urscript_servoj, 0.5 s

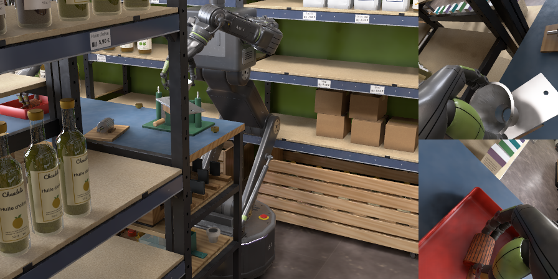R joints 79 59 -77 58 91 -54 -12, 614 -485 45, -1 -1 -100, 99 14 -1, 43, tips 15 18 125, 24 77 125, 6 77 125, -10 42 56, -22 42 51. L joints 93 30 -65 48 83 -75 -15, 679 237 203, -1 0 -100, -86 51 1, 69, tips 15 -5 124, 24 -90 125, 6 -88 125, -10 -43 56, -22 -42 51. Torso joints 359. Base. Camera 2108 1171 607, -82 -48 -32, -50 86 -1
servoj([1.3824, 1.0305, -1.3523, 1.0041, 1.5802, -0.9353, -0.2151]) # right
rq_move(140) # right
set_thumb([0.015, 0.018, 0.125]) # right
set_index([0.024, 0.077, 0.125]) # right
set_middle([0.006, 0.077, 0.125]) # right
set_ring([-0.010, 0.042, 0.056]) # right
set_little([-0.022, 0.042, 0.051]) # right
servoj([1.6234, 0.5210, -1.1390, 0.8392, 1.4523, -1.3154, -0.2547]) # left
rq_move(73) # left
set_thumb([0.015, -0.005, 0.124]) # left
set_index([0.024, -0.090, 0.125]) # left
set_middle([0.006, -0.088, 0.125]) # left
set_ring([-0.010, -0.043, 0.056]) # left
set_little([-0.022, -0.042, 0.051]) # left
set_torso([0.359])
set_base([0.000, 0.000, 0.0000])

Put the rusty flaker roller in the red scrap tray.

servoj([1.4513, 1.0252, -1.3415, 1.0500, 1.5335, -1.0136, -0.1453]) # right
rq_move(73) # right
set_thumb([0.015, 0.002, 0.124]) # right
set_index([0.024, 0.091, 0.125]) # right
set_middle([0.006, 0.091, 0.125]) # right
set_ring([-0.010, 0.040, 0.059]) # right
set_little([-0.022, 0.041, 0.053]) # right
servoj([1.6253, 0.5185, -1.1390, 0.8350, 1.4525, -1.3164, -0.2560]) # left
rq_move(113) # left
set_thumb([0.017, -0.040, 0.120]) # left
set_index([0.023, -0.072, 0.125]) # left
set_middle([0.006, -0.068, 0.121]) # left
